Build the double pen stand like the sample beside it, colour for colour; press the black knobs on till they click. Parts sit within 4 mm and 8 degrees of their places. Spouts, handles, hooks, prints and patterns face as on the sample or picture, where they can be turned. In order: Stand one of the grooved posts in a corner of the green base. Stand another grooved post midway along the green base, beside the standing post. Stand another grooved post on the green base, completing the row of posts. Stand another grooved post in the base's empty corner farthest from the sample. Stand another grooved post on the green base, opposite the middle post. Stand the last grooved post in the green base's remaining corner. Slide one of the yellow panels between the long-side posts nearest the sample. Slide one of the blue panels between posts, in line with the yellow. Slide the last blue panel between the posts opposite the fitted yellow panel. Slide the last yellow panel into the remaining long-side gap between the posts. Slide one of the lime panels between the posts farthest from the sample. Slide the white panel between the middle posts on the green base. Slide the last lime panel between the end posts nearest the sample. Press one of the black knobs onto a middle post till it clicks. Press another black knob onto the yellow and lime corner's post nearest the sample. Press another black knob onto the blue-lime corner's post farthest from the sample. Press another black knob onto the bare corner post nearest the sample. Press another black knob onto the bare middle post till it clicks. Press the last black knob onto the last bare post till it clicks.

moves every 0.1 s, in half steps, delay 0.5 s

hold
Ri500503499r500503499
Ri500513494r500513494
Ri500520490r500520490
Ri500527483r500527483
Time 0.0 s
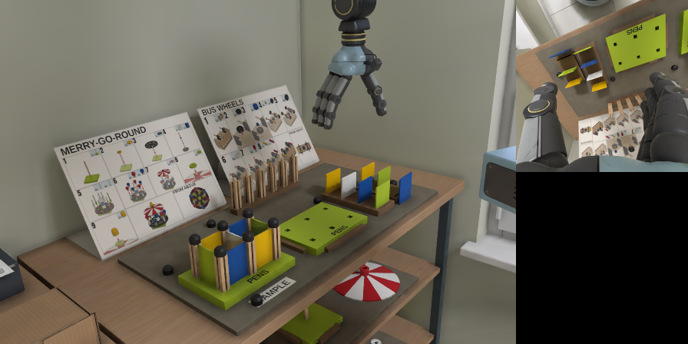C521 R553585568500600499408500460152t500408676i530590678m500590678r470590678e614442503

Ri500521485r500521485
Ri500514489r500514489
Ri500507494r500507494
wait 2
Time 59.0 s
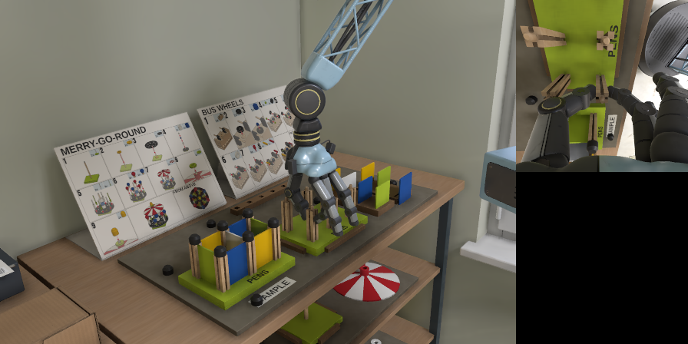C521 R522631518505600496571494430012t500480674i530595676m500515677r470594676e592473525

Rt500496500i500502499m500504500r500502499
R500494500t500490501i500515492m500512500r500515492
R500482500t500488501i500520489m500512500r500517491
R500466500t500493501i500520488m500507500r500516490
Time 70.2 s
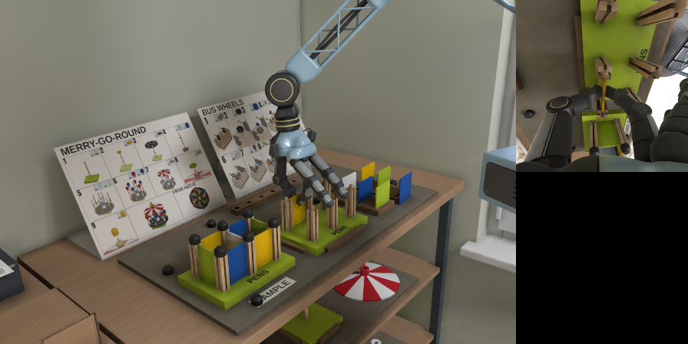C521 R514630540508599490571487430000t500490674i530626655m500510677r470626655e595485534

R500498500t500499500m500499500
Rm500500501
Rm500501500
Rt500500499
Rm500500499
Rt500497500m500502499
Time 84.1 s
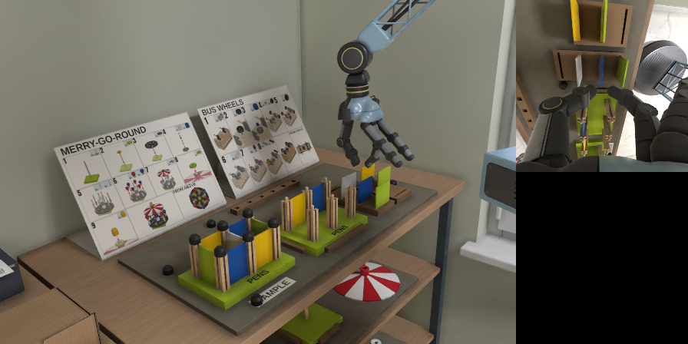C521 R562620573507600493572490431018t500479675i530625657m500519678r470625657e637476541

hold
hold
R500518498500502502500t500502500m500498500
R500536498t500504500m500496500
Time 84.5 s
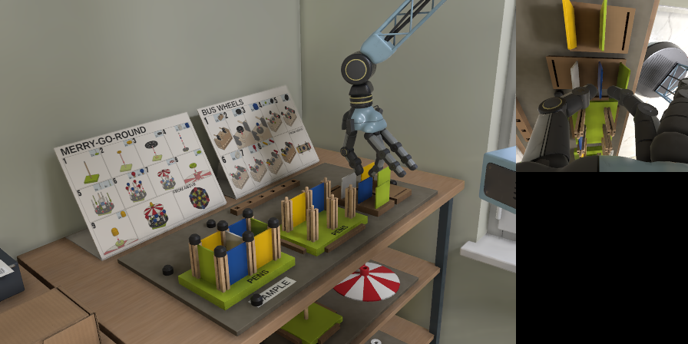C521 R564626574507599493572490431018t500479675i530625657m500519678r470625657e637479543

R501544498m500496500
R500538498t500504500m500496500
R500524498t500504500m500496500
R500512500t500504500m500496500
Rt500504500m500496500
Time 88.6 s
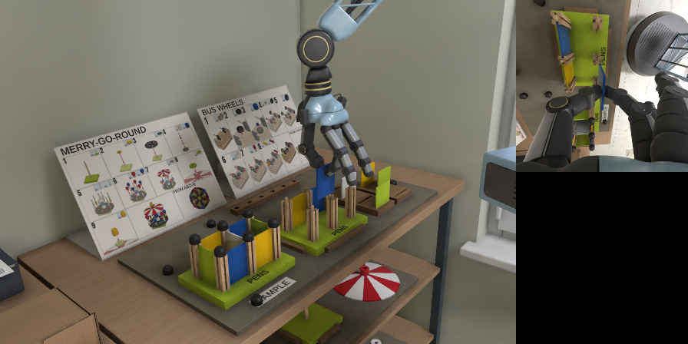C521 R530605525507600493571490430000t500489674i530598676m500509677r470595677e613461524

R486514503494500500500
R488518503
R496514501
R500510498
R502508500
R500510500
R500510500
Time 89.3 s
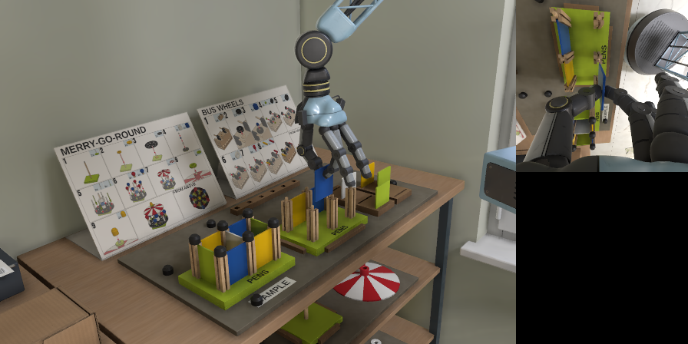C521 R529607526507599491571489430000t500489674i530598676m500509677r470595677e612463526

R500508502
hold
hold
hold
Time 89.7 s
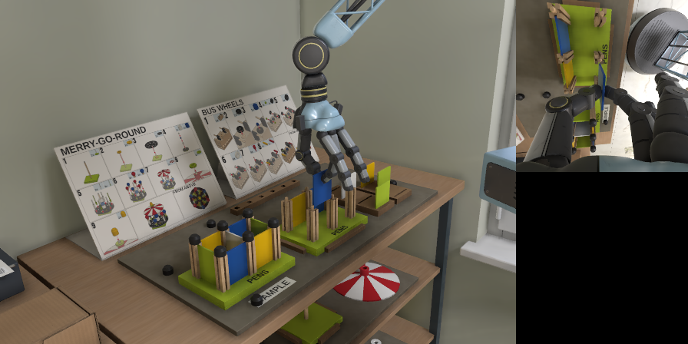C521 R528609525507599491571488431000t500489674i530598676m500509677r470595677e611465527

R500522500
R500546500
R500574500
R500582498
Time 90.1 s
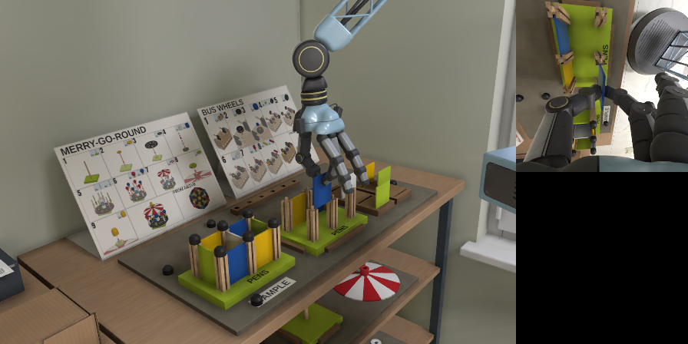C521 R528611526507599491571488431000t500489674i530598676m500509677r470595677e610466528

R500570498
R500546500
R500522500
hold
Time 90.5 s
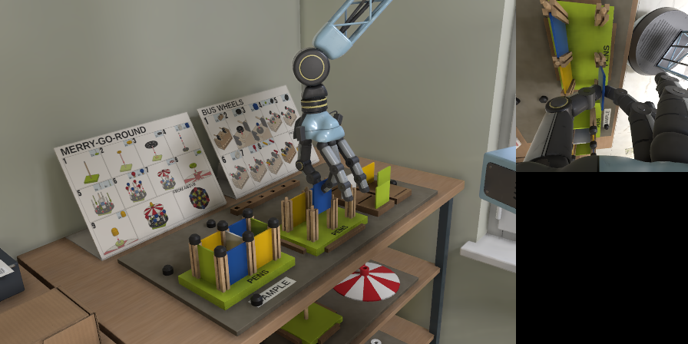C521 R528615526507599491571488431000t500489674i530598676m500509677r470595677e608468529

R500502500
hold
hold
R500498500t500516492m500474486
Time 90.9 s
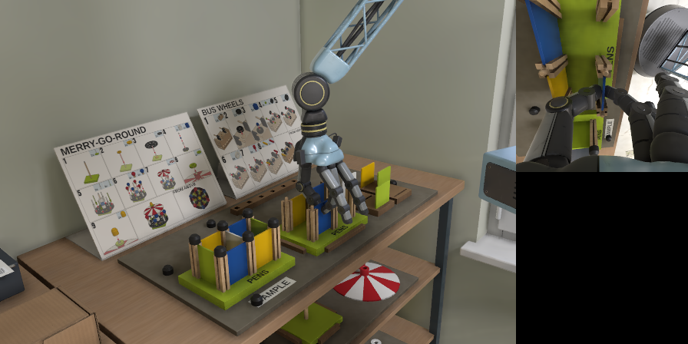C521 R528630526508599490571488431000t500489674i530598676m500509677r470595677e603477533

Rt500499500m500499500
Rm500500501
Rm500500499
Rt500500499m500500499
Rt500499500m500500499
Rt500496500m500503500
R502496500t500498499m500501499
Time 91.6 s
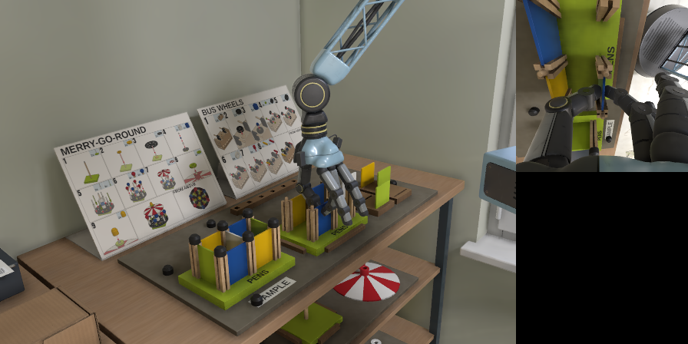C521 R528630526507599491571488431000t500488675i530598676m500511678r470595677e602477533

R502484500t500495500i500506497m500505500r500507497
R502470500t500495501i500515491m500505500r500517491
R500450500t500495502i500519487m500505501r500522486
R501440504t500496501i500516488r500519487
R511450518i500512490r500513490
R522470538i500508493r500508493
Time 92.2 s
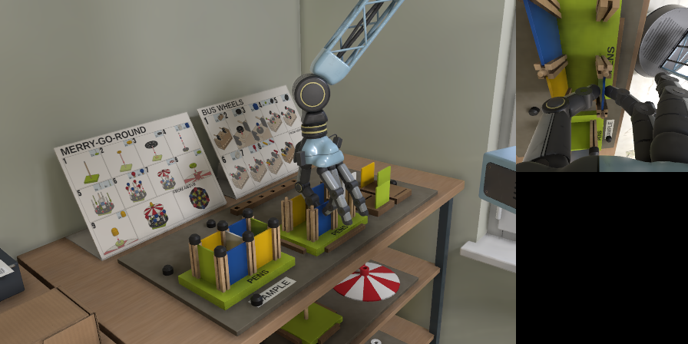C521 R528630526507599491571488431006t500485674i530598676m500514677r470595677e602477533

R537488565i500505496m500501500
R549496587i500503498
R558500597r500502499
R558500601502500500500
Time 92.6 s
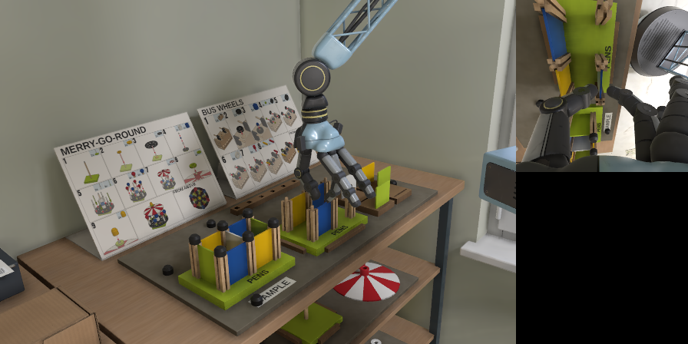C521 R528621526507599491571488431015t500480676i530616664m500519678r470616664e606471530

R556500599
R556500599
R558500601502500500500
R558500601
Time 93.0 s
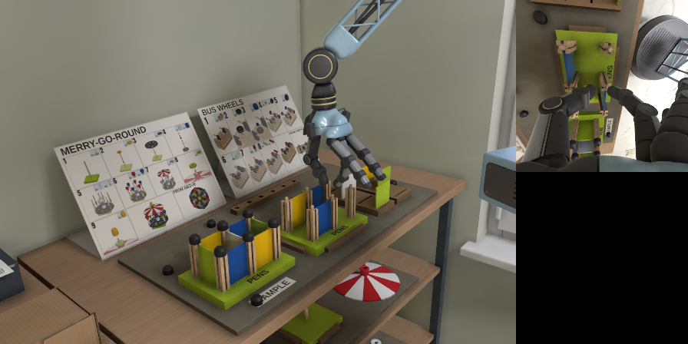C521 R537617540507599491571488431018t500479676i530625657m500519678r470624657e615470533

R558500599
R556500599
R556500599502500501500
R555500595e540528521
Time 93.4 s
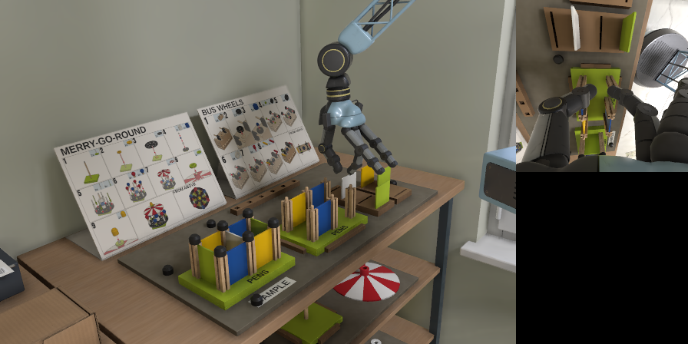C521 R549617561507599491571489431018t500479676i530625657m500520678r470625657e626473538

R550500584504500499500e534528518
R543506572e522526515
R528522553
R519538534
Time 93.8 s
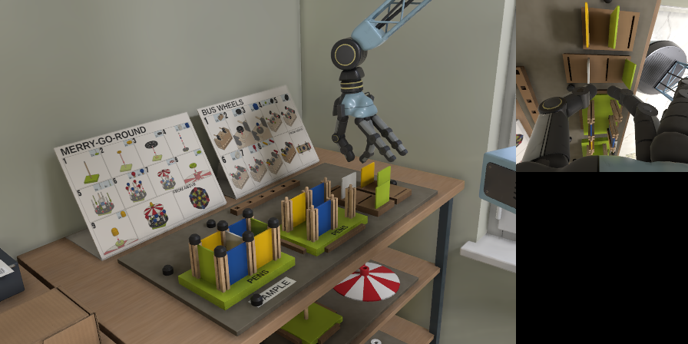C521 R560617582507599491571489431018t500479676i530625657m500520678r470625657e635478542

R509542518
R504532507
R500518500
hold
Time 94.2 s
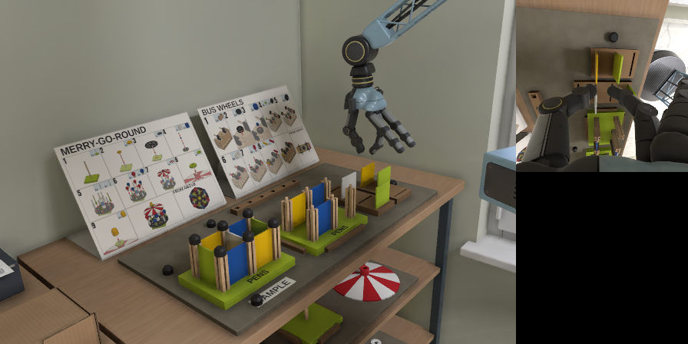C521 R570617597507599493571490431018t500479676i530625657m500520678r470625657e642484546

hold
hold
hold
R500518500t500503500m500497500
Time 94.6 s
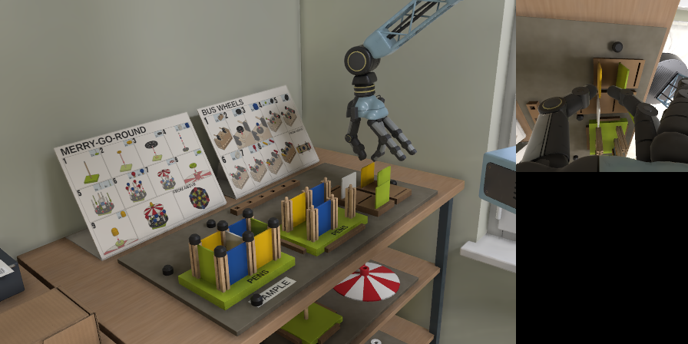C521 R572625602507599493571490431018t500479676i530625657m500520678r470625657e642490549

R499536502t500504500m500495500
R499544502t500504500
R500538500t500504500m500495500
R502524500t500504500m500495500
R500512500t500504500m500495500
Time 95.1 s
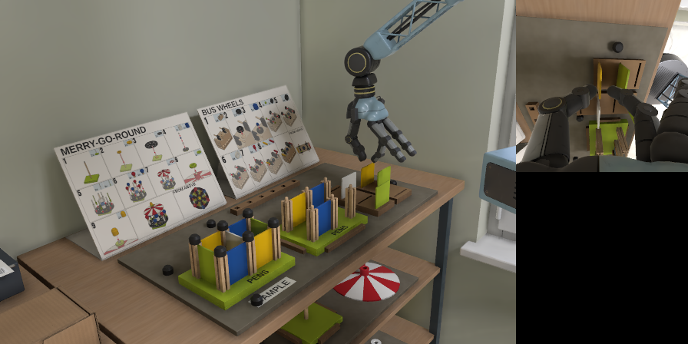C521 R572626602507600493571490430018t500479676i530625657m500520678r470625657e642490549

Rt500504500m500495500
Rt500504500m500495500
R500500500t500505498i500499501m500491496r500499501
Rt500517491i500496504m500472484r500496503
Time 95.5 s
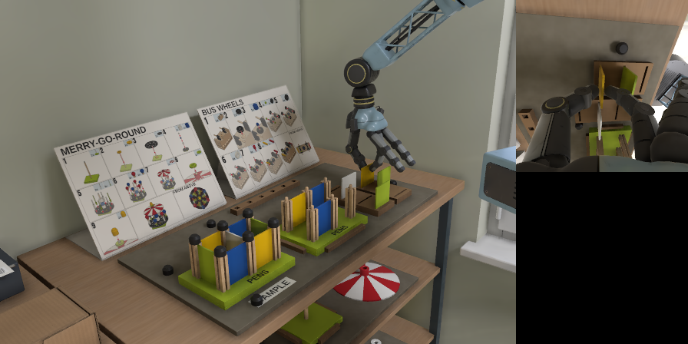C521 R572634602507599493571490430008t500483675i530625657m500514678r470625657e641495551

Rt500528483i500493506m500457469r500493506
Rt500531481i500491507m500454466r500493506
R500496500i500491507m500454466r500492506
R500484500t500530482i500494504r500492506
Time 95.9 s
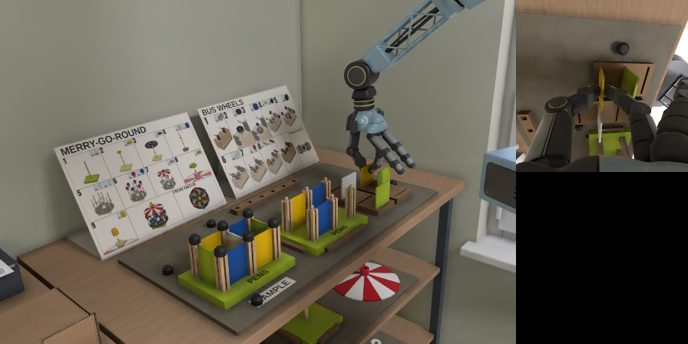C521 R572635602507600493571490430001t500486676i530625657m500510679r470625657e640496551

R500464498i500497502r500492506
R500434498r500492505
R496412493
R491400480
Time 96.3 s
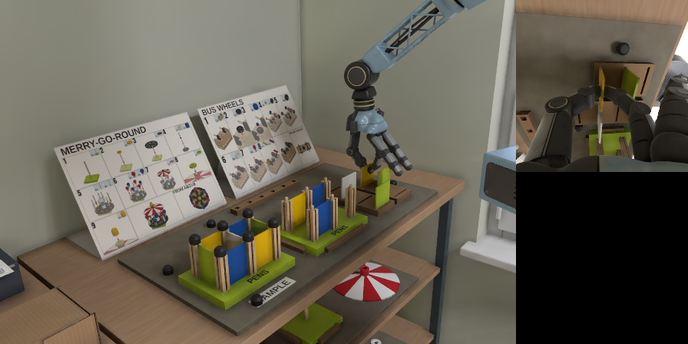C521 R572635602507600493571490430000t500489674i530614666m500508677r470618663e640496552

R484404461i500502498r500494503
R475416440r500493504
R469432425
R461456413r500495502e492450467
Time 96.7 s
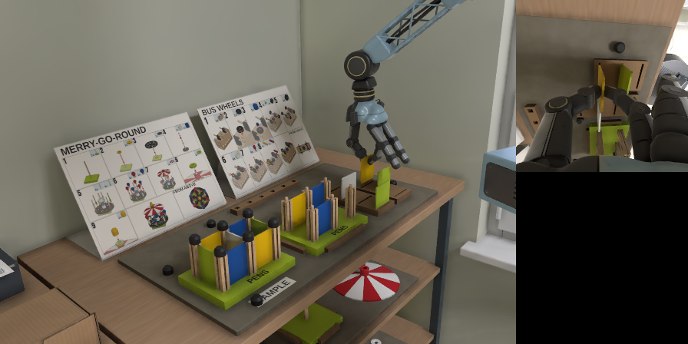C521 R572626602507600494571491430000t500489674i530605672m500508677r470607670e641491550

R458476406e487460472
R457492402498500500500
R456498400r500498501
R458500399
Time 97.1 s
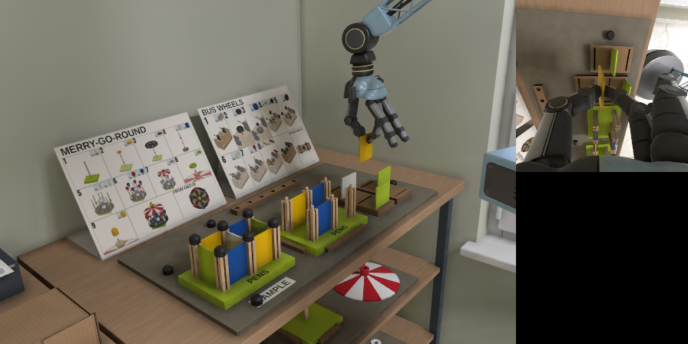C521 R568607593507600494571491430000t500489674i530602674m500508677r470600674e643477542

R458500401
R457498404
R460500407
R465500418
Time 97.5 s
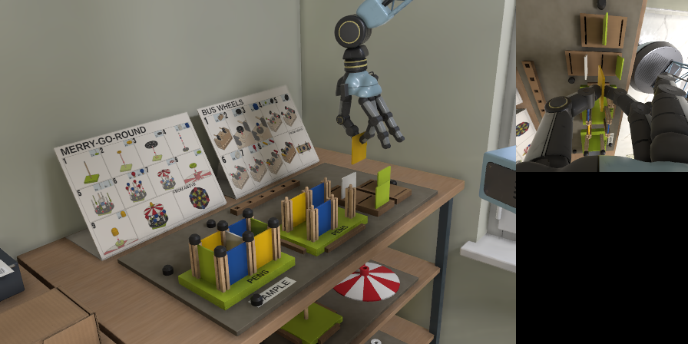C521 R560602576507600494571491430000t500489674i530602674m500508677r470596676e639467536

R473500433
R480498453
R486500470
R494504485
